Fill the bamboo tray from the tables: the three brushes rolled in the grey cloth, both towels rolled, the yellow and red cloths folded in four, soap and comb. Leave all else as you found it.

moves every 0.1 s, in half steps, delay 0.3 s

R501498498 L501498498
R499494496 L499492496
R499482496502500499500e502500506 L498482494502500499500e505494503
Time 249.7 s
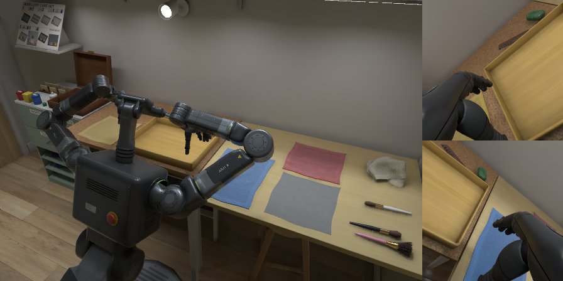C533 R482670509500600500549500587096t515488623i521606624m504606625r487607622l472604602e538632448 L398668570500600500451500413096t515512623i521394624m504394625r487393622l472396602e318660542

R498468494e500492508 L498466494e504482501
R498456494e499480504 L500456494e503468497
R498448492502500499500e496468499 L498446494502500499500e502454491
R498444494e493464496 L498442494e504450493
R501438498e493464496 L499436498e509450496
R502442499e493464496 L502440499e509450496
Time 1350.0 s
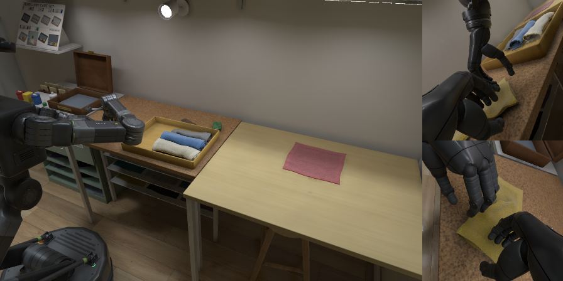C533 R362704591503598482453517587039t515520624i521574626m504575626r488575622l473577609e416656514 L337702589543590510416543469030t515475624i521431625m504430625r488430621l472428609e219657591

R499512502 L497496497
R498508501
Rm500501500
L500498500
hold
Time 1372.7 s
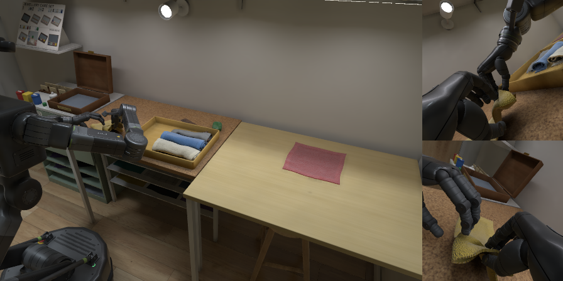C533 R367696601466592520457466584005t515532625i520552626m503552625r488547621l472549610e420665499 L349694591564572526435569468041t515481624i521425625m504426625r488425621l473423609e224676583

hold
hold
hold
R498492501 L491494498499500502500
R499486502499500498500 L483490496497498505500
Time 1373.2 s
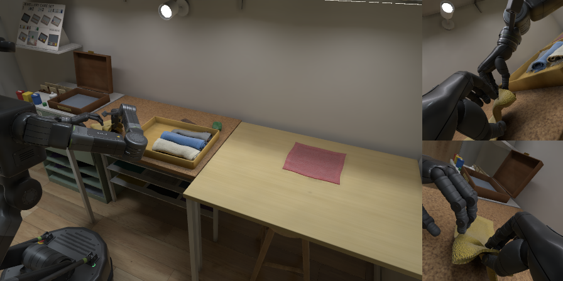C533 R367696601466592520457466584005t515532625i520552626m503552625r488547621l472549610e420665499 L348695591564572526436569468040t515481625i521426625m504425625r488425621l473423609e223676583

R497480505499502498500 L478488493498498507500
R497482503499502498500 L478488493498498507500
R497482503499502498500 L478488493496498507500
R499482502 L478490495496496507500
R499480504499502498500 L478490495496498507500
R497480505499502498500 L478488495496498507500
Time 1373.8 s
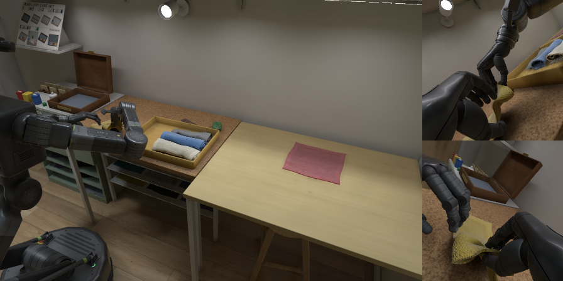C533 R367694602467592520458467584005t515532625i520552626m503552625r488547621l472549610e420664500 L345693590561575525433566466040t515481625i521426625m504425625r488425621l473423609e221673584

R495470505499506496500 L475484498495498512500
R494460508499508496500 L468480504492496517500e487448522
R494452508499510496500 L465478507489496519500
R494452510497510497500 L463478508487496520500
R494450510497510495500e501468520 L464476505487496520500
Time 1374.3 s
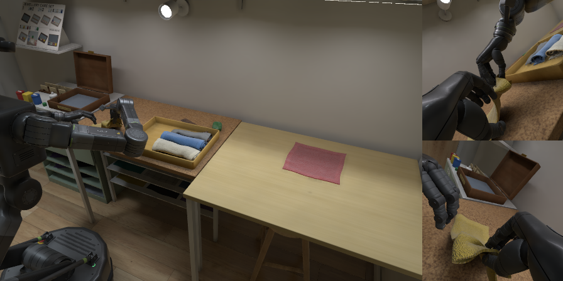C533 R366689603469593520459468585005t515532625i520552626m503552625r488547621l472549610e420662502 L339691589555580524429560462040t515481625i521426625m504425625r488425621l473423609e217667586

R492452508497510495500 L465478507489496519500
R492452508497510495500 L465478507489496519500
R494454508497510497500 L465480507489496521500
R494452510499510496500 L465478507489496521500
R494452508499510496500 L467478507489496519500
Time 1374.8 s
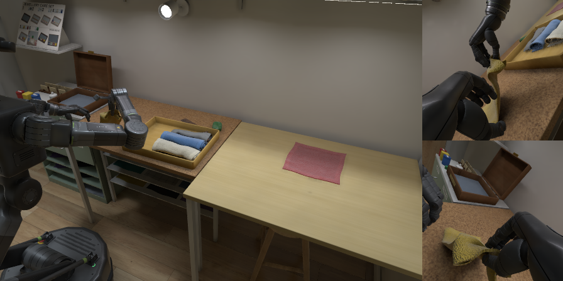C533 R365677606475595520466472590005t515532625i520552626m503552625r488547621l472549610e421654508 L329686591539591516422542454040t515481625i521426625m504425625r488425621l473423609e213651590

R497450505499512496500 L477484506491498513500
R501450502497512497500 L487490505494498508500
R504452499497512497500 L493492506497500505500
R503450497497514497500 L495492505499500504500
R503452497498514499500 L496492507499500502500
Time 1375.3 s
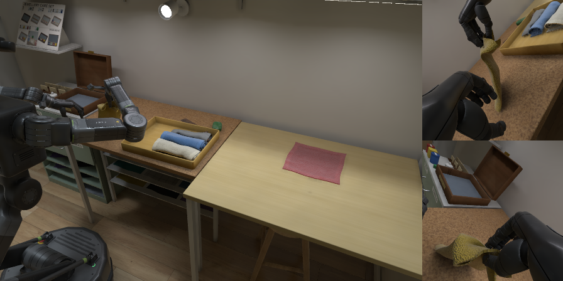C533 R364667609479596521473474593005t514532625i520552626m503552625r488547621l472549610e420649512 L321682593525596509418526449040t515481625i521426625m504425625r488425621l473423609e211643591

R503450497498514499500 L495494505497500503500
R504452499498512499500 L495494505497500503500
R503452497499512496500e499464511 L495494505499500504500
R503452497499512496500 L496492507499500504500
R503450497498514499500 L495492505
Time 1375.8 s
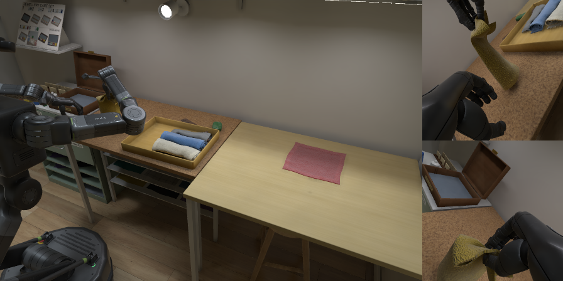C533 R365655609483596520483477596005t514532625i520552626m503552625r488547621l472549610e419643515 L319681595522597507418522448040t515481625i521426625m504425625r488425621l473423609e210641591

R504450499498514499500 L495494505497500503500
R504454499498512499500 L495494505
R501470498499508498500 L497494503499500502500
L498496501
hold
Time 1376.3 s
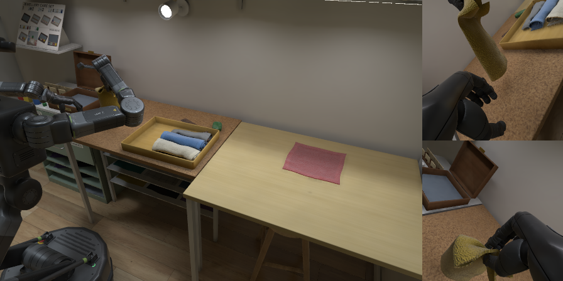C533 R366643609488597520494479598005t513532625i520552626m503552625r488547621l472549610e418633519 L318680597518598505417518447040t515481625i521426625m504425625r488425621l473423609e210639591

hold
hold
R499496498
hold
hold
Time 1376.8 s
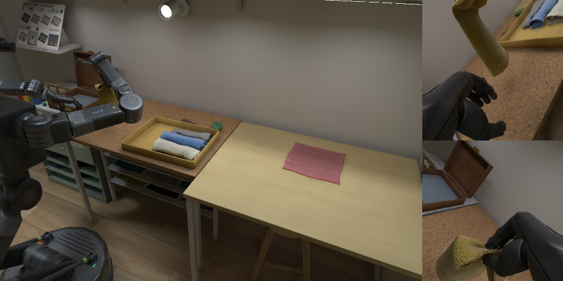C533 R367640609489597520496479598005t513532625i520552626m503552625r488547621l472549610e418632519 L318680597518598505417517448040t515481625i521426625m504425625r488425621l473423609e210638591

hold
hold
hold
hold
hold
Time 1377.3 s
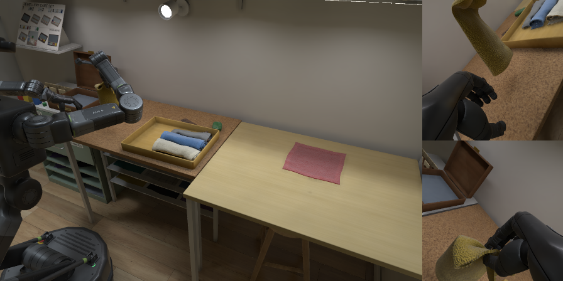C533 R366640609489597520496479598005t513532625i520552626m503552625r488547621l472549610e418632519 L318680597518598505417517447040t515481625i521426625m504425625r488425621l473423609e210638591

hold
hold
hold
hold
hold
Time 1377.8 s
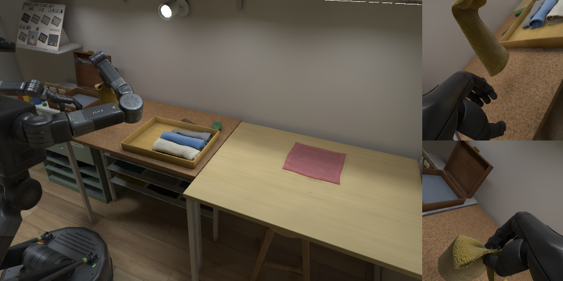C533 R366640609489597520496479598005t513532625i520552626m503552625r488547621l472549610e418632519 L318680597518598505417517447040t515481625i521426625m504425625r488425621l473423609e210638591

hold
hold
hold
hold
hold
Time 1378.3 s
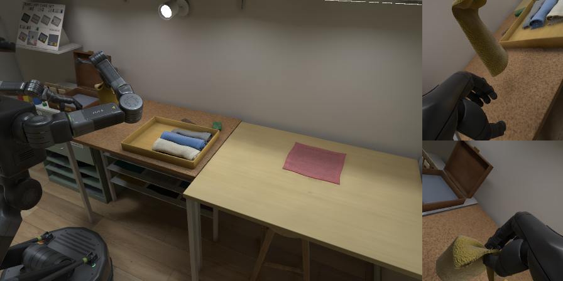C533 R366640609489597520496479598005t513532625i520552626m503552625r488547621l472549610e418632519 L318680597518598505417517447040t515481625i521426625m504425625r488425621l473423609e210638591

hold
hold
hold
hold
hold
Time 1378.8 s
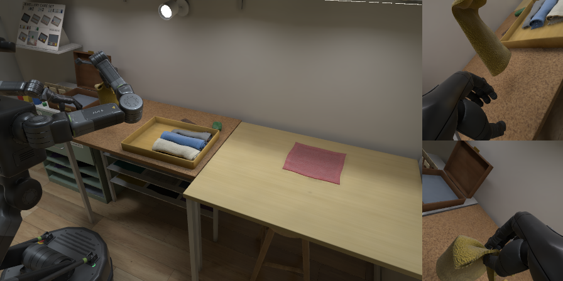C533 R366640609489597520496479598005t513532625i520552626m503552625r488547621l472549610e418632519 L318680597518598505417517447040t515481625i521426625m504425625r488425621l473423609e210638591

hold
hold
hold
hold
hold
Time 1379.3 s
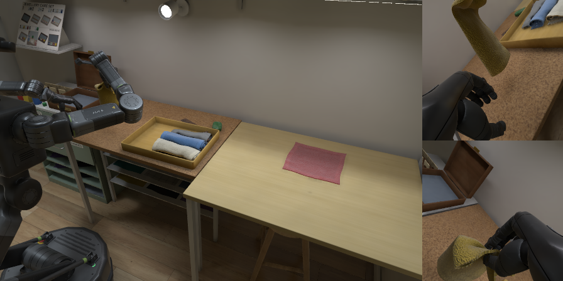C533 R366640609489597520496479598005t513532625i520552626m503552625r488547621l472549610e418632519 L318680597518598505417517447040t515481625i521426625m504425625r488425621l473423609e210638591

hold
hold
hold
hold
hold
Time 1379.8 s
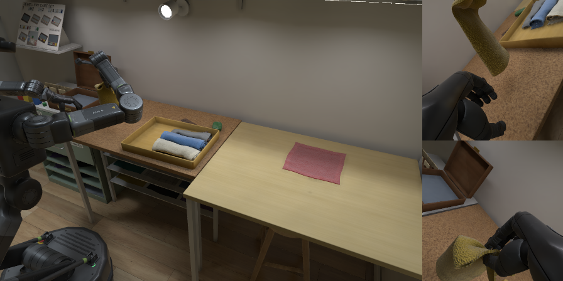C533 R366640609489597520496479598005t513532625i520552626m503552625r488547621l472549610e418632519 L318680597518598505417517447040t515481625i521426625m504425625r488425621l473423609e210638591

hold
hold
R509492496500504500500 L507494496502502499500
R517486494500506500500 L515492494501504498500
R523482492500508500500 L521490493501504498500e517494510
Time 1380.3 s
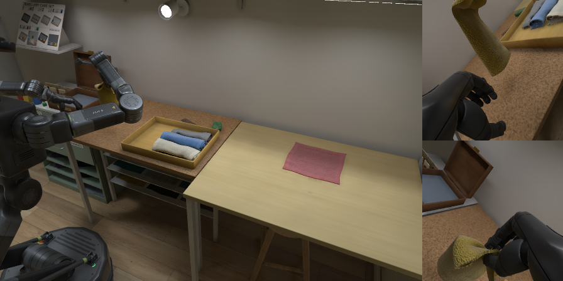C533 R366640609489597520496479598005t513532625i520552626m503552625r488547621l472549610e418632519 L318680597518598505417517447040t515481625i521426625m504425625r488425621l473423609e210638591

R521484494500508500500 L520490491501504498500
R521484494500510500500 L521488493503504497500
R521484494500510500500 L521490493503504497500
R521482493500508500500 L521490493501504498500
R521482493500508500500 L518490491501504498500
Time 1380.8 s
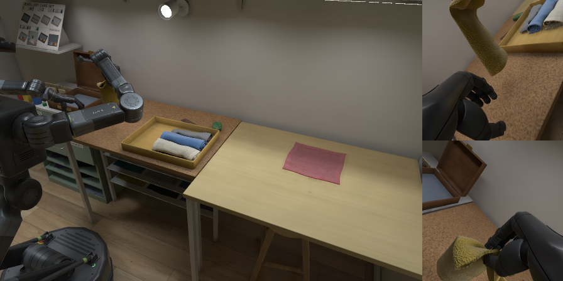C533 R371637608490597521502479598005t513532625i520552626m503552625r488547621l472549610e419631518 L322678596519598505415519450040t515481625i521426625m504425625r488425621l473423609e213638593

R521482493500508500500 L520488491501504496500
R521482494500510500500 L521488493503504495500
R521484494500510500500 L519490493503504497500
R521484494500508500500 L519490493501504498500
R523488492500508500500 L515492494501504498500
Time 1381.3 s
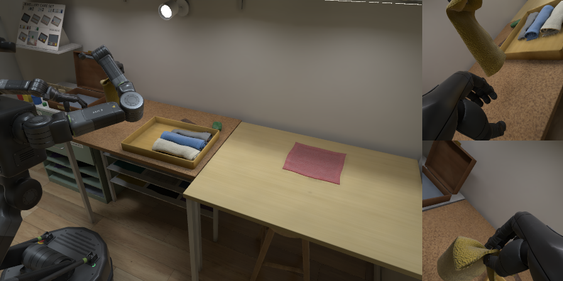C533 R377633606492597522510479597005t512532625i520552626m503552625r488547621l472549610e420628516 L327676594522597506414523454040t515481625i521426625m504425625r488425621l473423609e218638595

R527492491 L511494495
R529496491502506499500 L507494496
R527498493502506499500 L507494496
R527498493499506498500 L509494496500502500500
R527498493499506498500 L509496496
